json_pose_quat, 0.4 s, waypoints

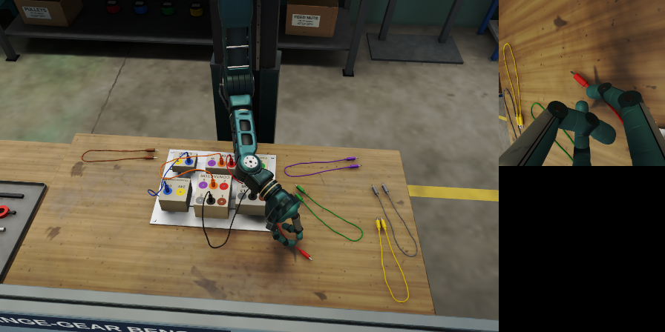R 468 221 891, 34 46 -82, -50 -65 -57, 25, tips 0 30 106, 14 8 152, -14 8 152. Base. Camera 1019 159 1866, -63 -8 -77, -13 99 0
{"arm": {"position": [0.468, 0.221, 0.891], "rotation": [0.286, -0.904, 0.305, -0.093], "gripper": 0.025, "thumb": [0.000, 0.030, 0.106], "index": [0.014, 0.008, 0.152], "middle": [-0.014, 0.008, 0.152]}, "base": [0.000, 0.000, 0.000]}

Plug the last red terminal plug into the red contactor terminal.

{"arm": {"position": [0.480, 0.236, 0.854], "rotation": [0.285, -0.904, 0.304, -0.095], "thumb": [0.000, 0.030, 0.107], "middle": [-0.014, 0.008, 0.153]}}
